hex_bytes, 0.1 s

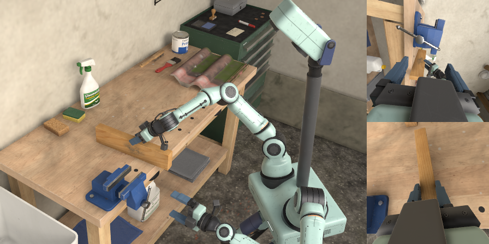R -134 1177 1449, -63 70 32, 46 0 89, 38. L 44 1187 1085, -83 0 56, 0 -100 0, 94. Camera 1268, 4 59 80, 100 -7 0

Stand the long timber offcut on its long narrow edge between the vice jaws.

85A7EB7938148007ECB4E800800800800800800000
